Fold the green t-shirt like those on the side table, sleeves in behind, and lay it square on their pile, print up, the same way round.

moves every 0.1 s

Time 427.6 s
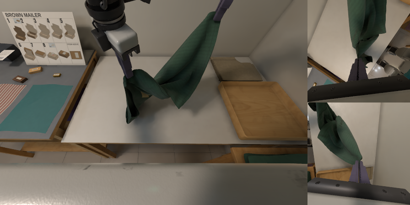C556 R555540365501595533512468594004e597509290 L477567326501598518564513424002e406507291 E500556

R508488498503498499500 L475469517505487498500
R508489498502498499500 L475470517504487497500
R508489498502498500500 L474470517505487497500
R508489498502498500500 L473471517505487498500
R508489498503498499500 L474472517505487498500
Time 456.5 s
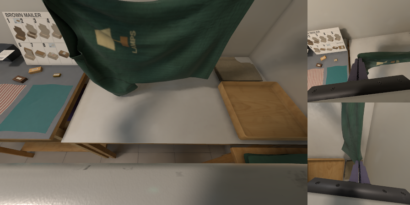C556 R574520362500588548500452588004e609505280 L420520362500588548600500501002e388500274 E500556

R502504491 L499504491499500500500e494500493
R501504490498500500500 L498504491
R501505490 L498506490499500500500
R502506490498500500500 L498507489498500500500
R502507489 L498506489
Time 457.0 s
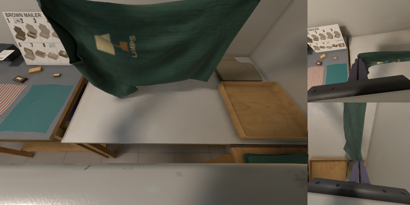C556 R575523357500589546500454589004e612507277 L419523358500588547600500500002e384501271 E500556

R502507489498500500500e507501493 L499506489498500500500
R501507488 L499507488
R501507488498500500500 L499508488499500500500
R501508487498500500500 L498508488498500500500
R501509487498500500500 L499509487
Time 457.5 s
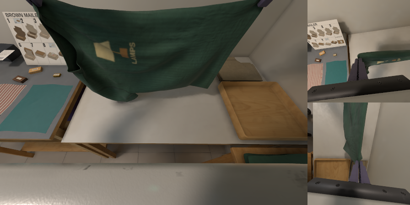C556 R576527350500590544500456590004e616509274 L419527351500590544600500500002e381503267 E500556

R501510487498500500500 L499510487498500500500
R500510487497500500500 L499510487498500500500
R500510487497500500500 L499511487497500500500
R500511487498500500500 L500511487
R500511486498500500500 L500511486498500500500
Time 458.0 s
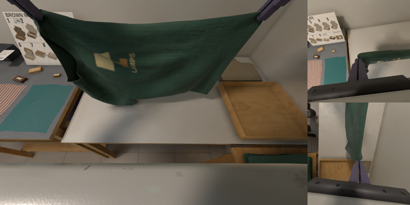C556 R576533343500591540500460591004e620512271 L418533343500591541600500500002e377507264 E500556

R500511486497500500500 L500511486497500500500
R500512486497500500500 L500512486497500500500
R500513486497500500500 L500513486497500500500
R500512485497500500500 L500512486
R500511485497500500500 L500511485498500500500
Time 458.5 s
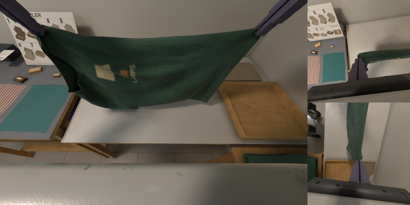C556 R576540335500593536500464593004e623515267 L418540336500593537600500499002e373510260 E500556

R500512485497500500500 L500512485497500500500
R501513485497500500500 L500513485496499500500
R501513485497500500500 L500513485496499500500
R500512485496500500500 L500512485497500500500
R500512485496500500500 L499512485497500500500
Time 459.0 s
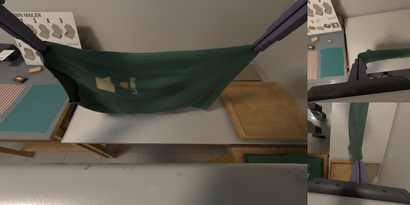C556 R576546327500595531500469595004e626518264 L419547327500595532600500500002e371514257 E500556

R500512485497500500500 L499512485497500500500e496502491
R500511484497500500500e505501491 L500511485497500500500
R500511484496500500500 L500510484497500500500
R500510484496500500500 L500511484496500500500
R500511484496500500500 L500511484496500500500
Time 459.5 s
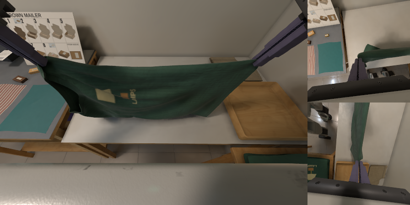C556 R576553318500597526500474597004e629520260 L418553319500597526600500499002e368516252 E500556

R501510484496500500500 L500510484496500500500
R500510484496500500500 L500510484496500500500
R500510485496500500500 L499510485496500500500
R500511486496500500500 L499511487496500501500
R500512487496500500500 L500512487496499501500
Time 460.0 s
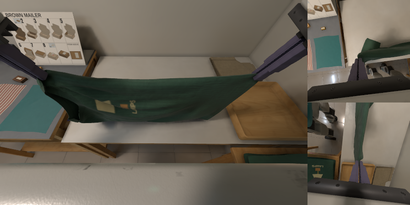C556 R576559310500598519500481598004e631522256 L418559311500598519600500499002e367519249 E500556

R500513488496500500500 L500512488497499500500
R500512488496500500500 L500512488497500500500
R500512489496500500500 L500513489497500500500
R501512490497501500500 L500513490497500500500
R501512490497500500500 L500512491497500500500
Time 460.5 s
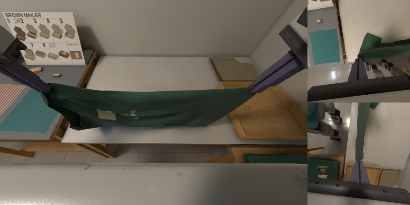C556 R576566304500599513501487599004e632525253 L418566304500599514600500500002e365522247 E500556

R500512490497500500500 L500512490497500500500
R499512491497500500500 L500511491497500500500
R500511492497500500500 L500511492497500500500
R501511493 L500511493
R500511493498500500500 L499510494499500500500
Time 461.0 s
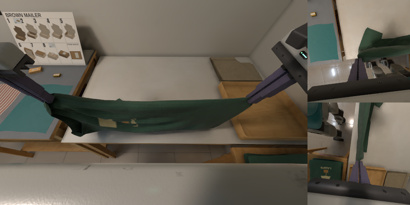C556 R576572299500600508500492600004e633527251 L418573300500600509600500499002e365524245 E500556

R500510494 L499510494498500500500
R500509495498500500500 L500510494
R500509495 L500509495499499500500
R500508495 L500508495499499500500
R500507496499500500500 L500507496498500500500
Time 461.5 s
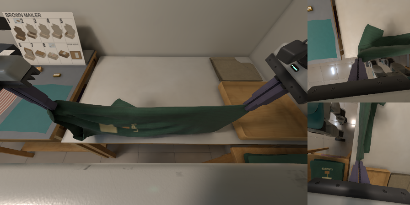C556 R575578296500600506500494600004e634528249 L418578297500600506600500500002e364526243 E500556

R500504497 L500504498
hold
hold
hold
hold
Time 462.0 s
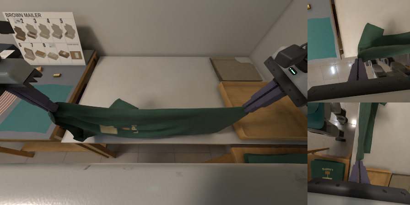C556 R575579295500600505500495600004e634529249 L418579296500600505600500500002e364526243 E500556

hold
hold
hold
hold
hold
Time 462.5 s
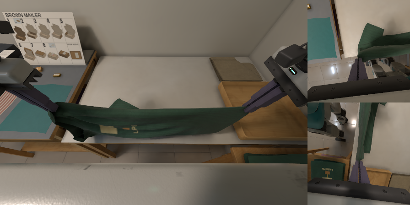C556 R575579295500600505500495600004e634529249 L418579296500600505600500500002e364526243 E500556

hold
hold
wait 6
R501502498499500500500 L500502497
R501504496 L500504495
R500505495 L500505494
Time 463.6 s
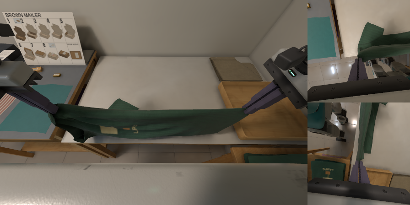C556 R576580294500600504500496600004e635529248 L418580295500600505600500500002e364527242 E500556

R500505495499500500500 L500505495499500500500
R501506497 L500506497
R501507498499500500500 L500506498499500500500
R500507499 L500506499
R500507501499500500500 L500507501499500500500
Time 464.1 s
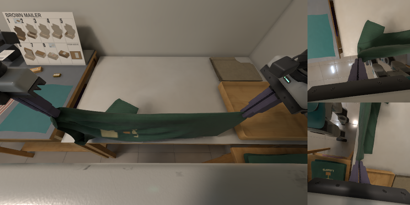C556 R576583293500600503500497600004e635530247 L419583293500600504600500499002e363528241 E500556

R500508504498500500500 L500508504
R500508508 L499508507499500500500
R500508510499500500500 L499509510499499500500
R500509511 L500509512499499500500
R500510512499500500500 L500509512499500501500
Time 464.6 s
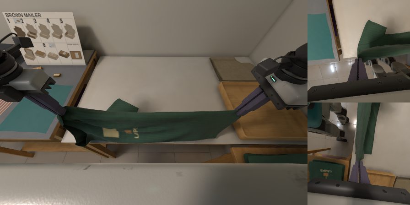C556 R576588298500600501500499600004e634531250 L418588298500600501600500500002e364527245 E500556

R501510512498500500500 L500510512499500501500
R501510512e496499509 L500510512499500500500
R500510512499500500500e497498509 L500510512499500500500e503495509
R500510511 L500511512499500500500
R500511511499500500500 L500511512499500500500
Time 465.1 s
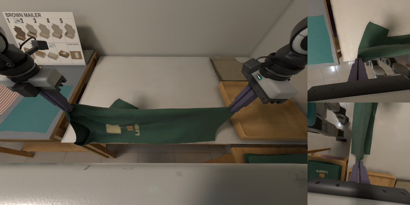C556 R576594304500600498500502600004e632531255 L419594305500600498600500500002e366526251 E500556

R500512512498500500500 L500512511498500500500
R500512512 L500512512
R500512512499500499500 L500512512499500500500
R500512512498500500500 L500512512499500500500
R500512512498500500500 L500512512498500500500
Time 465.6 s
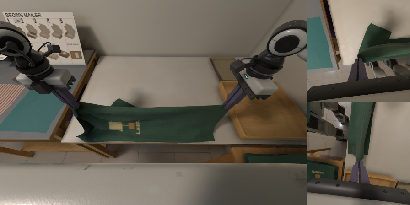C556 R576600311500600495500505600004e629533261 L419600311500600495600500499002e369526258 E500556

R501512511498500500500 L499512511
R501512511498500500500 L500511511498499500500
R500512511498500500500 L500511511
R500512511498500500500 L500512511498500500500
R500512510498500500500 L500512511498500500500
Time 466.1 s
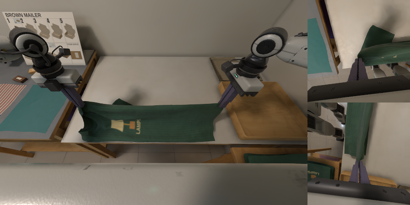C556 R576608317500600490500510600004e626535267 L419608317500600490600500500002e372527265 E500556

R500511510498500500500 L500511511498500500500
R500511511498500500500 L500511511
R500511511498501500500 L499511511498500500500
R500511510497500500500 L499511510497500500500
R500511510497500500500 L500511510497500500500
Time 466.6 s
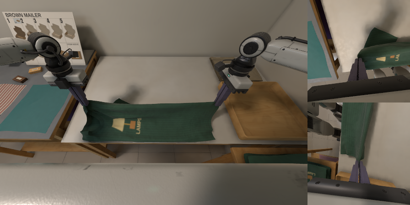C556 R576613323500599486500514599004e622538273 L419613323500599486600500500002e377529272 E500556

R500510510497500499500 L500510510498500501500
R500509510498500499500 L500510510498500501500
R500509510498500500500 L500509510498500500500
R500509509498500500500 L500509510498500500500
R500508509498500500500 L500508510498500500500
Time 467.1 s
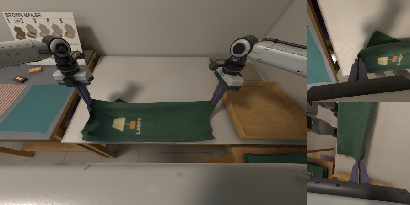C556 R576619328500598481500519598004e617540279 L419619329500598481600500499002e382531279 E500556

R500508510498500500500 L500507509498500500500
R500507509498500500500 L500507509
R500506509 L500506509499500500500
R501506509499500500500 L500506508498500500500
R501506508498500500500 L500506508
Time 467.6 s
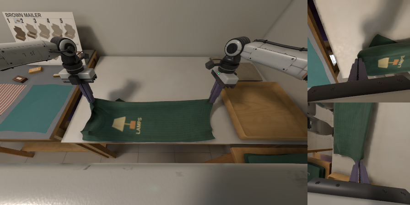C556 R576623333500597477501523597004e612543283 L419623334500597477600500499002e387534284 E500556

R500505507e492499507 L500505508499500500500
hold
R500500501
hold
R500500500499500500500
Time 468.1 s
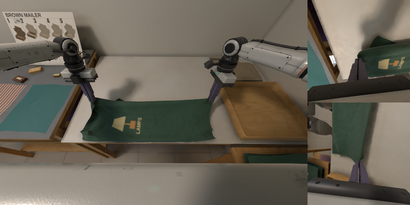C556 R576624335500597477500523597004e610542285 L419624335500597477600500499002e389535286 E500556

hold
hold
hold
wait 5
R500501502 L500501503
R500503505 L499503505
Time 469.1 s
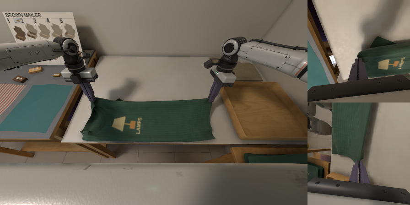C556 R576624336500597476500524597004e609543286 L419624336500597477600500499002e389535286 E500556

R500504507 L500504506
R500504507 L500504507500499500500
R500504506 L500503507
R500505507499500500500 L500504507
R500505508 L500505508500500501500
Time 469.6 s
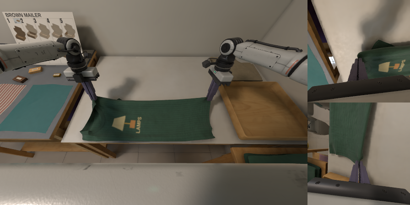C556 R576627339500597475500525597004e605544289 L419626340500597476600500500002e393537289 E500556

R500505508 L500505508
R500505508 L500505508
R500505508 L500505508
R500506508 L499506509
R500506508 L499506509
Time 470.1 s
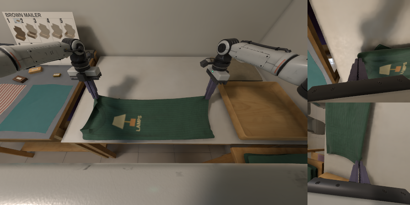C556 R576630344500597475500525597004e600546291 L418629344500597476600500500002e398539292 E500556

R500506509 L500506508501500500500
R500506509 L500506508
R500506508 L499506509
R500505508 L500506509501500500500
R500505508 L500506508
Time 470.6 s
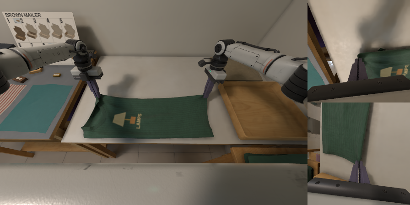C556 R576633349500597475500525597004e594548294 L419633349500597478600500500002e402542294 E500556

R501506507501500499500 L500506507
R500506507 L499507507501500501500
R500506507501500500500 L500506507
R500506506501500500500 L500506507501499500500
R501505505501500500500 L500506507
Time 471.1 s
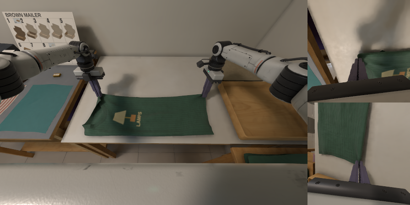C556 R576636352500597477500523597004e589550296 L418636353500598479600500501002e408545297 E500556

R500505505501500500500 L499505506501500500500
R500505505501500500500 L500505505
R500504504 L500505505501500500500
R500504503501500500500 L500504505
L500502503501500500500
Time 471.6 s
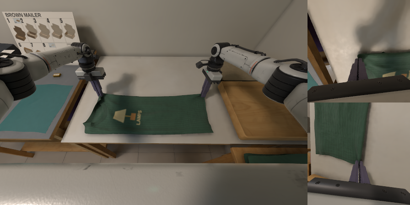C556 R576639354500598478500522598004e586552297 L419638355500598480600500500002e412548298 E500556

hold
hold
hold
hold
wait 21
R500496498 L500496498
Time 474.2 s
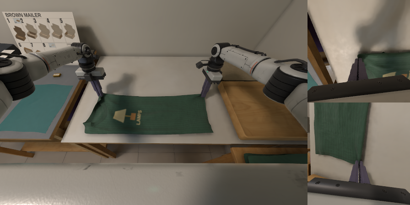C556 R576638354500598478500522598004e586552297 L419638355500598480600500500002e412548298 E500556

R500492496 L500492495
R500489494501500500500 L500490493
R500488493 L500489492
R500487492501500500500 L500487490500500500500
R500486491e518488492 L500486490e484484492
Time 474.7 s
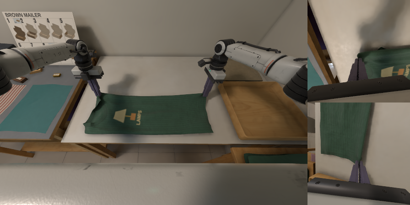C556 R576633351500598480500520598004e595548294 L418633351500598481600500500002e403543295 E500556

R500485489501500500500 L501486489501500500500
R500485489501500500500 L501485488
R500485488501500500500 L500484487501500500500
R500483487501500500500 L500483487501500499500
R500482486501500500500 L500483486501500499500
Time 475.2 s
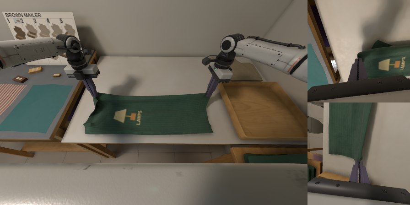C556 R576624344501599484500516599004e605543289 L419624344500599484600500500002e393535289 E500556

R500483485501500500500 L500483486501500500500
R500483485501500500500 L500483485501500500500
R500483485501500501500 L499483485501500500500
R500482485501500501500 L499482485502500500500
R500482484501500500500 L500483484502500500500
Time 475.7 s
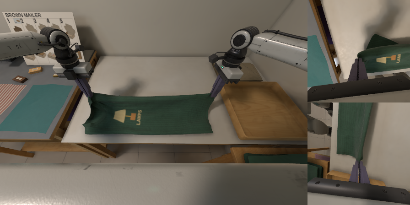C556 R576614336500599487500513599004e614539282 L419614336500599488600500500002e384529281 E500556

R500483484501500500500 L500483484
R500484485502500500500 L500483485501500500500
R500484485e512490487 L500484485502500500500
R500484484501500500500 L500484485502500500500
R500484485501500500500 L500484485501499500500
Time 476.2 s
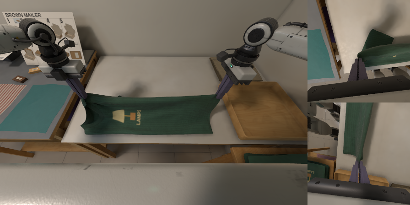C556 R575605327500600491500509600004e621534275 L419605327500600491600500499002e378526273 E500556

R501485486502500500500 L500485486501499500500
R501486487 L500485487502500500500
R500486487501500500500 L500486487
R500486488502500500500 L500487487501500500500
R500487488 L500488488501500500500
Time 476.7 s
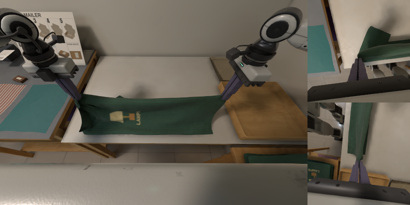C556 R576597320500600495500505600004e625532268 L419597320500600495600500500002e373524265 E500556

R500489489501500500500 L500488490501500500500
R500490491 L500489490501500500500
R500490492501500500500 L499491491501500500500
R500492492 L499492493501500500500
R500496495 L500496496
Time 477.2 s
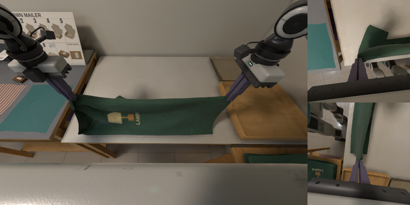C556 R576592315500600497500503600004e628530264 L419592316500600497600500500002e370524260 E500556

hold
L500500500
hold
hold
hold
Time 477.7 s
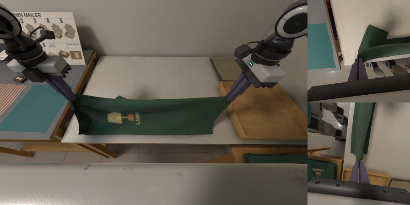C556 R575592315500600496500504600004e628530264 L419592315500600497600500500002e370523260 E500556

hold
hold
hold
R501499500501500500500
hold
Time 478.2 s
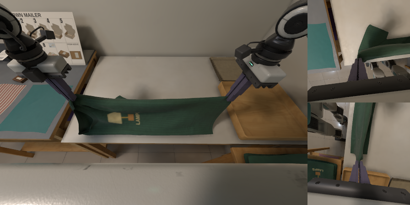C556 R576592315500600497500503600004e628530264 L419592315500600497600500500002e370523260 E500556

hold
hold
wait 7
B508500500
B519500500
B526500500
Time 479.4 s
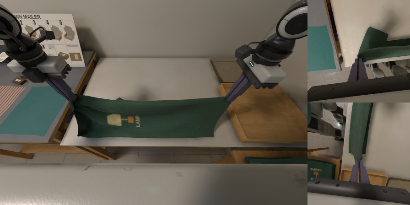C556 R576592315500600497500503600004e628530262 L419592315500600497600500500002e370524259 E500556

B522500500
hold
hold
hold
R500500500
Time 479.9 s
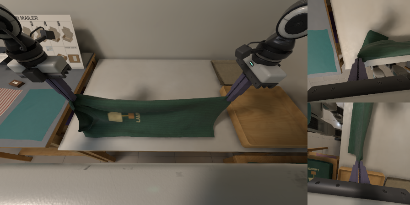C556 R576592315500600497500503600004e628530264 L419592315500600497600500500002e370524260 E500556

hold
hold
hold
hold
hold
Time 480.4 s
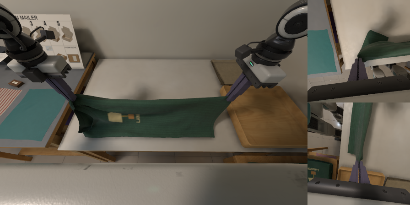C556 R576592315500600497500503600004e628530264 L419592315500600497600500500002e370523260 E500556

hold
hold
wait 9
R500497498 L500497498
R500494496 L500494496
R500493494 L500493494
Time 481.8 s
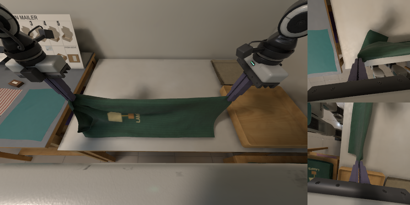C556 R576591314500600497500503600004e628530263 L419591315500600497600500500002e370523259 E500556

R500493494 L500493494
R500493494 L500493494
R501493494 L500493494
R500494494 L500493494
R500494493 L500493493
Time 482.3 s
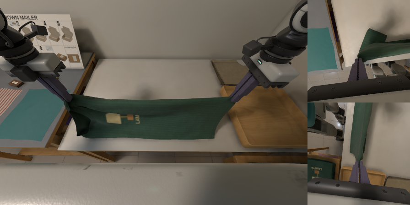C556 R576587311500600497500503600004e629529261 L419587311500600497600500500002e369523257 E500556

R500493493501500500500 L499494493501500500500
R500493493 L500494493
R500493492 L500493492
R500494492 L500494492
R500494492 L500494492500499500500
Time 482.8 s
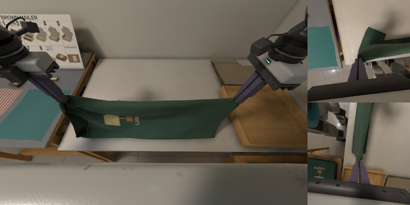C556 R575583307500600498500502600004e631528258 L419583307500600498600500499002e367523254 E500556

R501494492 L500494491
R501494491501500500500 L500493491
R500493490 L500493491501500500500
R500494490 L500494490
R500495491 L499496490
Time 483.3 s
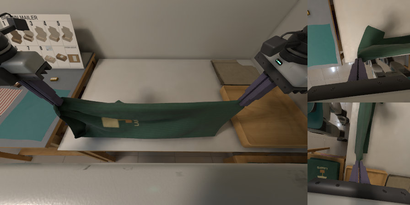C556 R576580302500600499500501600004e632528255 L419580302500600500600500500002e366524250 E500556

R500497491501500500500 L500497491500500500500
R500498491 L500498492
R500499491 L500499491501500500500
R500500491 L500500491
R500501491501500500500 L500501491
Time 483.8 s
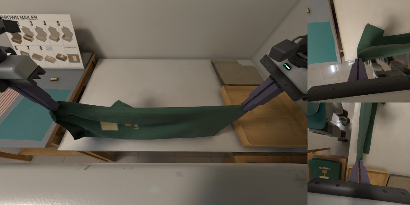C556 R575579297500600500500500600004e633528251 L419579297500600501600500500002e365525246 E500556

R500502492 L500502491
R500502494501500500500 L500502493501500500500
R500502496 L499502496
R500503498 L499503499
R500504500 L500504500
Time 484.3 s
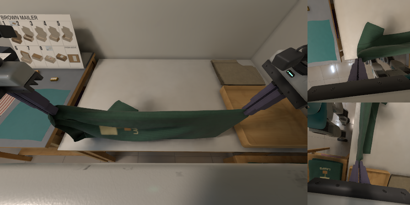C556 R575580294500600502500498600004e634529249 L419580294500600502600500500002e364527243 E500556

R501505501 L500505501
R501505501 L500505501
R500505501 L500506502
R500506503 L500506503
R500507505500500500500 L500506505
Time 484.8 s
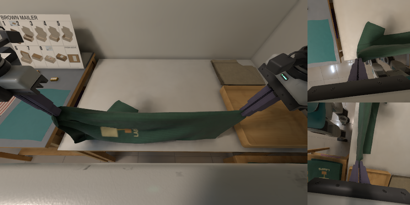C556 R576583294500600502500498600004e634530249 L419583295500600502600500500002e364527243 E500556

R500507507499500500500 L500507506499500501500
R500507508 L500508507
R500508508499500500500 L500508509499500500500
R500508508 L500507509
R500507508 L500507508499499500500
